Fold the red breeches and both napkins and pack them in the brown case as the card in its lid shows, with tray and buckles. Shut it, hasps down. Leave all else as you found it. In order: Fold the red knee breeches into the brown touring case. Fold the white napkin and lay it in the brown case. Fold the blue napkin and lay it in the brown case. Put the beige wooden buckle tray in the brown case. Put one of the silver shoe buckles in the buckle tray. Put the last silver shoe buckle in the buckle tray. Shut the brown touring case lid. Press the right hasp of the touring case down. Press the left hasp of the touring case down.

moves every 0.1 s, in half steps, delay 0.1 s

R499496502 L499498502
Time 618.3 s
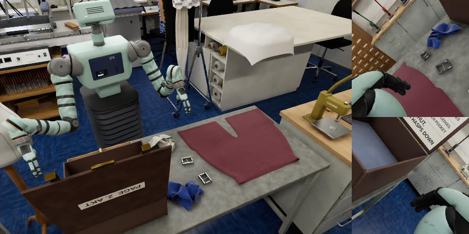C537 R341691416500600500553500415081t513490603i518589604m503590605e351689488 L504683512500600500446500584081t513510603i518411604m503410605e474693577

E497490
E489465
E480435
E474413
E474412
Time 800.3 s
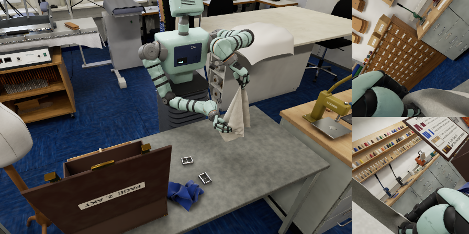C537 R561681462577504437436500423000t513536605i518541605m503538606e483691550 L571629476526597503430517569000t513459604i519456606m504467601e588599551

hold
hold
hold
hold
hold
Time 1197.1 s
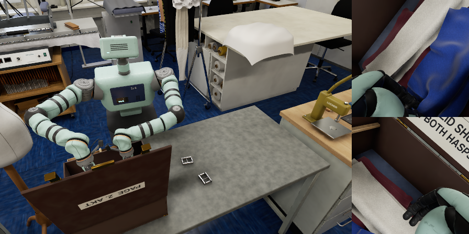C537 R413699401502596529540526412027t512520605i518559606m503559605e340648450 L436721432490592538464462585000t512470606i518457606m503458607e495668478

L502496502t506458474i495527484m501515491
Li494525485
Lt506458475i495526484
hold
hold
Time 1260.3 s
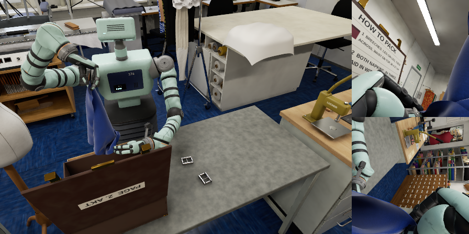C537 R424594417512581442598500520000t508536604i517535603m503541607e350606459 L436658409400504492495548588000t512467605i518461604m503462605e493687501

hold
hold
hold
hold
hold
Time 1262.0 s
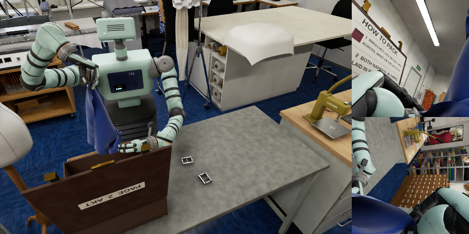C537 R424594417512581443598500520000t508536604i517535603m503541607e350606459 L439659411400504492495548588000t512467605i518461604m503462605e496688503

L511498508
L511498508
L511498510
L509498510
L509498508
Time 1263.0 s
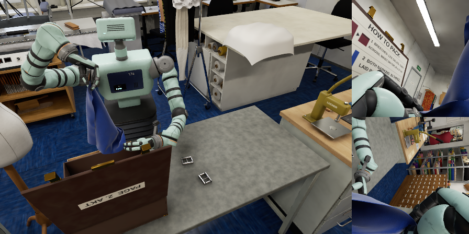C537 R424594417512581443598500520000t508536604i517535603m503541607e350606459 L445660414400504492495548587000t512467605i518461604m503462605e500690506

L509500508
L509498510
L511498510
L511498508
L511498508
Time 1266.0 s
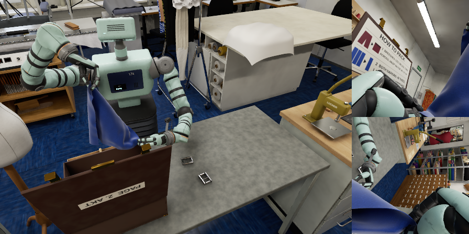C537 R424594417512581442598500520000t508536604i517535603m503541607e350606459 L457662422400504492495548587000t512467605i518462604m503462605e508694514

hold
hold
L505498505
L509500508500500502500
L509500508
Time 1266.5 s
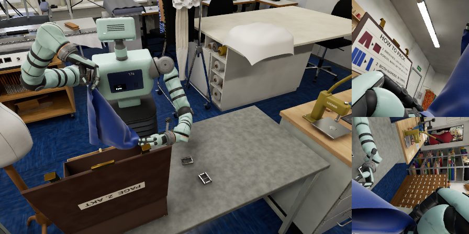C537 R424594417512581443598500520000t508536604i517535603m503541607e350606459 L458662422400504492495548587000t512467605i518462604m503462605e508694514

L509498508
L511500508
L511500510
L509500510
L509500508
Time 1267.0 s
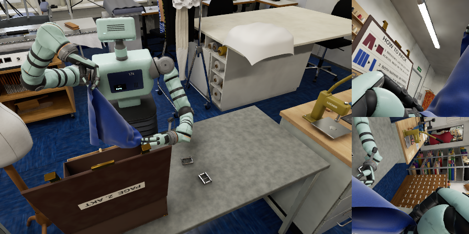C537 R424594417512581442598500520000t508536604i517535603m503541607e350606459 L461663424400503492495548587000t512467605i518462604m503462605e509695516

L509498508
L509498508
L509500508
L509500508
L509500508
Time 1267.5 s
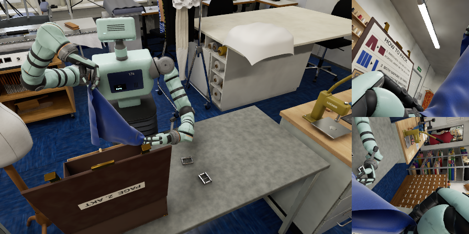C537 R424594417512581442598500520000t508536604i517535603m503541607e350606459 L463663426400504492495548587000t512467605i518462604m503462605e510696518

L509500508
L509498510
L509498510
L511500508
L509500508
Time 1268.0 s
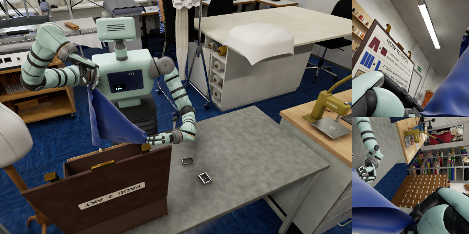C537 R424594417512581442598500520000t508536604i517535603m503541607e350606459 L466664427400503492495548587000t512467605i518462604m503462605e512696520

L509500508
L509500508
L509500508
L509498508
L509498508
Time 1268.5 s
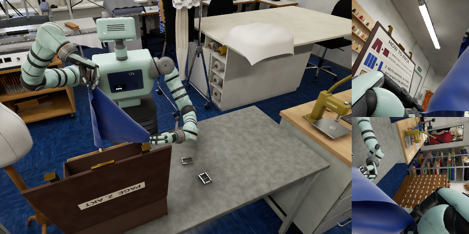C537 R424594417512581442598500520000t508536604i517535603m503541607e350606459 L468665429400503492495548587000t512467605i518462604m503462605e513697521

L509500508
L509500508
L509500508
L507500507
hold
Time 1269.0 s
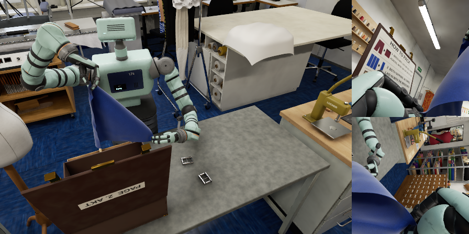C537 R425594417512581442598500520000t508536604i517535603m503541607e350606459 L471666430400503492495548587000t512467605i518462604m503462605e514697523

hold
hold
hold
hold
L498496502
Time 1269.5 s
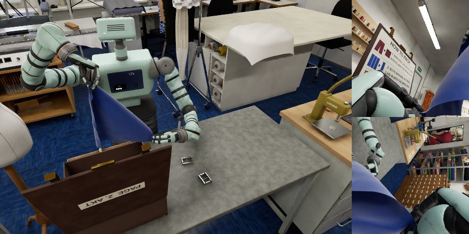C537 R425594417512581442598500520000t508536604i517535603m503541607e350606459 L471666430400503492495548587000t512467605i518462604m503462605e514697523

hold
hold
hold
hold
hold
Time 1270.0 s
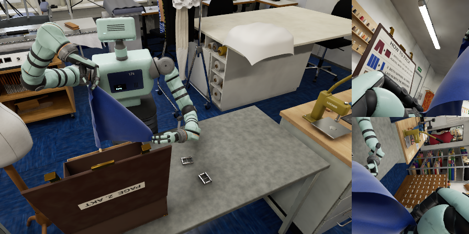C537 R425594417512581442598500520000t508536604i517535603m503541607e350606459 L471666430400503492495548587000t512467605i518462604m503462605e514697523

hold
Li496523485
Lt505468482i497517490m501507495
Lt502492495i500496499m500489500
Lt501516499i501475502m500476501
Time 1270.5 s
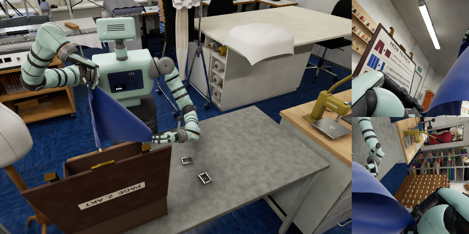C537 R425594417512581442598500520000t508536604i517535603m503541607e350606459 L471666430400503492495548587000t512467605i518461604m504461605e514697523

Lt501524500i500475501m500475501
Lt501526501i499475500m500482500
Lt500514500i499488499m500489499
Lt500504500i499495500
Lm500497500
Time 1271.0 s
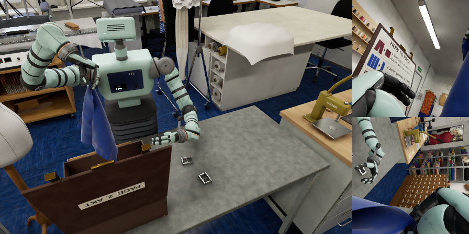C537 R425594417512581442598500520000t508536604i517535603m503541607e350606459 L471666430400503492495548587045t512490604i518432605m504433605e514697523

hold
Li500501500
hold
hold
hold
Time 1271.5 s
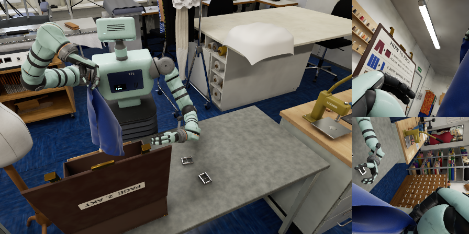C537 R425594417512581442598500520000t508536604i517535603m503541607e350606459 L471666430400504492495548587045t513489605i517432606m504432605e514697523

hold
hold
R499498504500504500500 L501496504502498500500
R498498502500510500500 L503494507
R498498502500516500500 L507492509506496499500
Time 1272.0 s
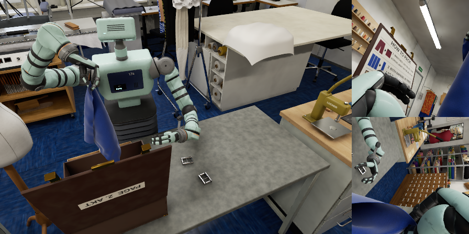C537 R424594417510581442598500518000t508536604i517535603m503541607e350606459 L471666430400503492494547588045t513489605i517432606m504431605e514697523

R500500502500522500500 L508490512509494497500
R499500504500526500500 L510488512511492498500e534486516
R497500504500530500500 L510488514511492498500
R498500502498532500500 L510488514511492498500
R498502502500532500500 L508488513512492498500
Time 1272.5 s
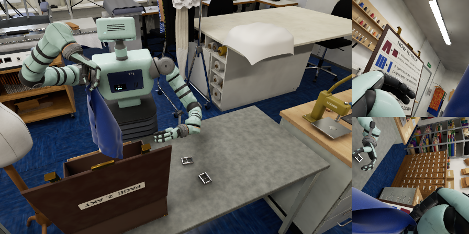C537 R424595417496581442600500494000t508536604i517535603m503541607e349603460 L474664433401507486489539591045t513489605i517432606m504432605e522695528

R498500502500530500500 L508488513512492498500
R498500500500530500500 L508488513512492498500
R500502502500532500500 L506488513513492496500
R498502502500532500500 L506488513511492496500
R498500502500532500500 L506488511511492498500
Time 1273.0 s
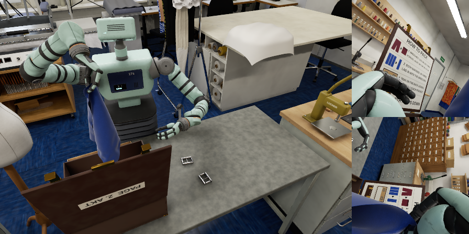C537 R423596417479581446593500464000t508537604i517535603m503541607e350599462 L476661436403511479483528594045t513489605i517432606m504432605e533688533

R498500500498530500500 L504490511511492498500
R498502500498530500500 L504490511511494498500
R496502499500532500500 L504490511511494498500
R496502499500532500500 L504490511511492498500
R498502502500532500500 L502490512511492498500
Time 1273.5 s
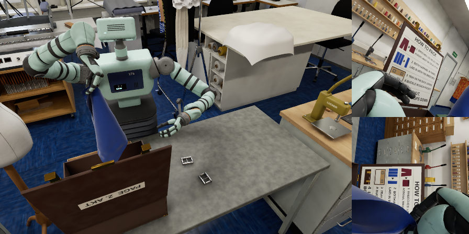C537 R422597416464581454578500438000t508537604i517535603m503541607e355594464 L478660438405515473476519595045t513489605i517432606m504432605e543675537

R498502502500532500500 L502490512511494498500e521458506
R496502499500530502500 L502490511511494498500e513470504
R496502499500530502500 L500490510511494498500e506490503
R496502499498532500500 L500492510512492498500e499504504
R496502499498532500500 L500492510512492498500
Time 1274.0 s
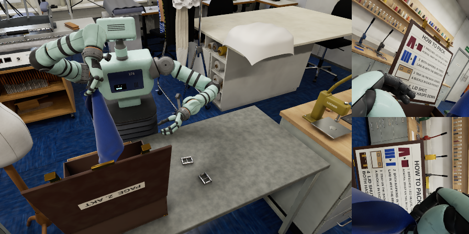C537 R421599416451581467556500417000t508537604i517535603m503542607e362589467 L479658440407520469470509595045t513489605i517432606m504432605e548666539

R494500499500530500500 L500490510511492498500
R494502499500528500500 L501492508509494497500
R496502501500524500500 L499492506507496497500
R496502501500518500500 L499494506506496499500
R496500501498512500500i496480487 L497496504504496499500
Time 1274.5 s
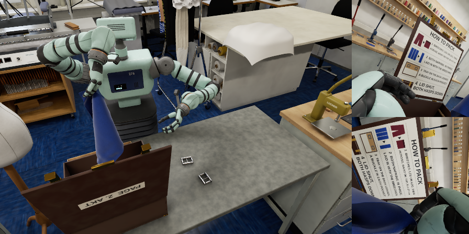C537 R421600416444581481533501406000t508537604i517535603m503542607e369585469 L480657442410525465464501593045t513489605i517432606m504432605e548667540

R496498501498506500500 L497496504
hold
Ri496480486
L496496501
hold
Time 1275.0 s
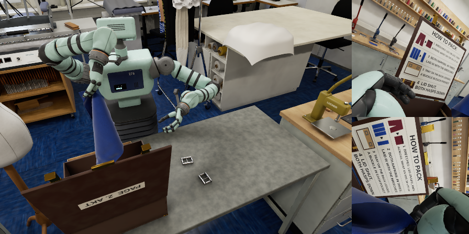C537 R421600416444581483529500404000t508537604i517535603m503542607e371584470 L480657442410526464463500593045t513489605i517432606m504432605e548667540

hold
R498496502500502500500
hold
R497498504
hold
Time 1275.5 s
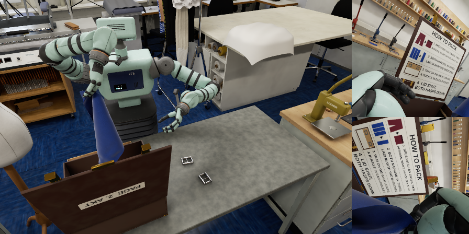C537 R421600416444581483529500404000t508537604i517535603m503542607e371584470 L480657442410526464463500593045t513489605i517432606m504432605e548667540

hold
hold
hold
hold
hold
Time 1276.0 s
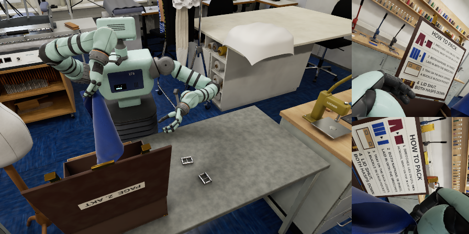C537 R421600416444581483529500404000t508537604i517535603m503542607e371584470 L480657442410526464463500593045t513489605i517432606m504432605e548667540

hold
hold
hold
hold
hold
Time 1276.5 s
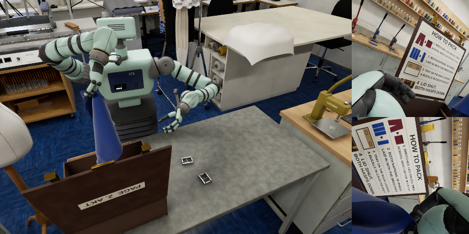C537 R421600416444581483529500404000t508537604i517535603m503542607e371584470 L480657442410526464463500593045t513489605i517432606m504432605e548667540

hold
hold
hold
hold
hold
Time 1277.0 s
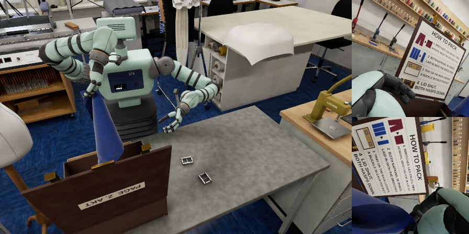C537 R421600416444581483529500404000t508537604i517535603m503542607e371584470 L480657442410526464463500593045t513489605i517432606m504432605e548667540

hold
hold
hold
hold
hold
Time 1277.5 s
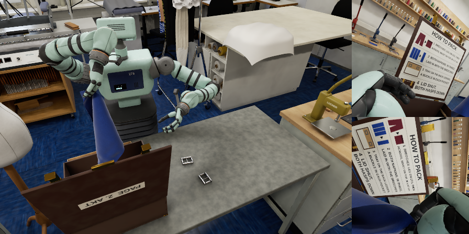C537 R421600416444581483529500404000t508537604i517535603m503542607e371584470 L480657442410526464463500593045t513489605i517432606m504432605e548667540

hold
hold
hold
hold
hold
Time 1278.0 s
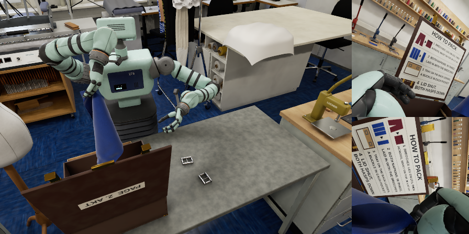C537 R421600416444581483529500404000t508537604i517535603m503542607e371584470 L480657442410526464463500593045t513489605i517432606m504432605e548667540

hold
hold
hold
hold
hold
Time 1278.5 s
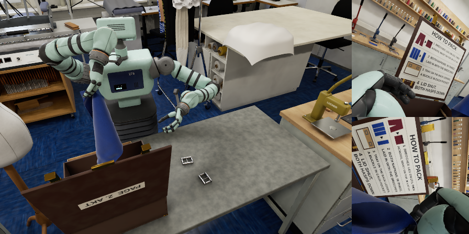C537 R421600416444581483529500404000t508537604i517535603m503542607e371584470 L480657442410526464463500593045t513489605i517432606m504432605e548667540

hold
R496498501500502500500 L487496504500496500500
R496498501500506500500 L479494505500490500500
R493498503500510500500 L467490505500486500500
R493498503500514500500 L457486505500480500500
R493498503500516500500 L448484508500474500500
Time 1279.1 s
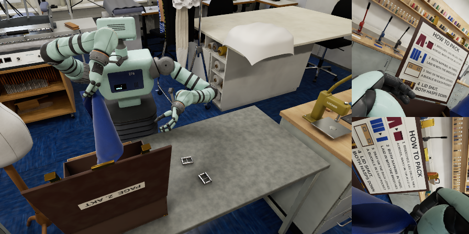C537 R420600416442581487523500403000t508537604i517535603m503542607e372584471 L475656443414526457455500589045t513489605i517432606m504432605e545673537

R491498503498518500500 L444482509500472500500
R491500503498518500500 L440482508500472500500
R491498503500518498500 L440482508500470500500
R493498503500518500500 L440482508500470500500e396546432
R493500503500518500500 L438482508500472498500e368554441
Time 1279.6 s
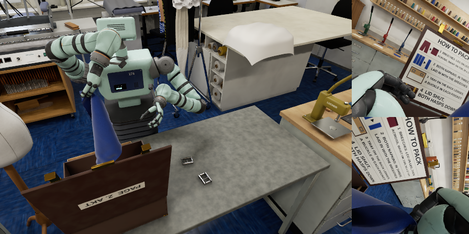C537 R419601416442581496506500400000t508537604i517535603m503542607e377582473 L461652443429525435433500574045t513489605i517432606m504432605e527686522

R491498503500518500500 L438482508500472498500e354548451
R491498505500518500500 L438482508500470498500e368526462
R493500505498516500500 L444486507500474500500e393508470
R495498505498514500500 L452486508500478500500e414498480
R497498504500510500500 L464490506500482498500e438496486
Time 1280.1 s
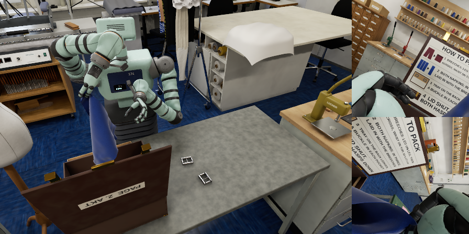C537 R417601417442581506490500400000t508537604i517535603m503542607e382581475 L446648444448526419416500554045t513489605i517432606m504432605e492696510

R500498502500508500500 L477492504500488500500
R502498502 L487496504
hold
hold
hold
